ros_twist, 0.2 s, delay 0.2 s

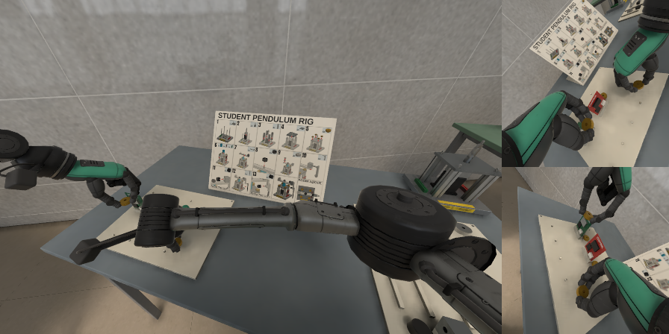R 422 237 812, 0 0 -100, 82 57 0, 17, tips 15 29 124, 25 61 126, 6 62 125, -10 41 57, -21 40 52. L 481 386 889, 0 0 -100, -76 65 0, 17, tips 14 -30 124, 24 -61 125, 6 -63 125, -10 -43 56, -22 -42 51. Base. Head 6 21. Camera 203 10 1208, 81 10 -57, 10 -99 -3

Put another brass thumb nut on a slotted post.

right_twist: {linear: {x: -0.002, y: 0.001, z: 0.008}, angular: {x: 0.00, y: 0.00, z: 0.00}}
right_gripper: {position: 0.003}
right_thumb: {thumb_x: 0.000, thumb_y: 0.000, thumb_z: 0.000}
right_index: {index_x: 0.000, index_y: 0.000, index_z: 0.000}
right_middle: {middle_x: 0.000, middle_y: 0.000, middle_z: 0.000}
right_ring: {ring_x: 0.000, ring_y: 0.000, ring_z: 0.000}
right_little: {little_x: 0.000, little_y: 0.000, little_z: 0.000}
left_twist: {linear: {x: 0.000, y: 0.000, z: 0.000}, angular: {x: 0.00, y: 0.00, z: 0.00}}
left_gripper: {position: 0.002}
left_thumb: {thumb_x: 0.000, thumb_y: 0.000, thumb_z: 0.000}
left_index: {index_x: 0.000, index_y: 0.000, index_z: 0.000}
left_middle: {middle_x: 0.000, middle_y: 0.000, middle_z: 0.000}
left_ring: {ring_x: 0.000, ring_y: 0.000, ring_z: 0.000}
left_little: {little_x: 0.000, little_y: 0.000, little_z: 0.000}
cmd_vel: {linear: {x: 0.000, y: 0.000}, angular: {z: 0.00}}
head: {pan: 0.00, tilt: 0.00}
